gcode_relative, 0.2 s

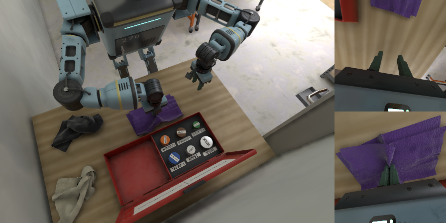R 461 -82 850, 1 1 -100, 1 100 1, 4. L 439 160 929, -1 0 -100, -100 0 1, 41. Base. Camera 840 -246 1690, -38 24 -89, 44 89 5

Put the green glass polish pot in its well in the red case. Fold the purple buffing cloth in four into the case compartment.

T1 G91 G1 X-0.3 Y0.1 Z15.4 A0.0 B0.0 C0.0 S5.4
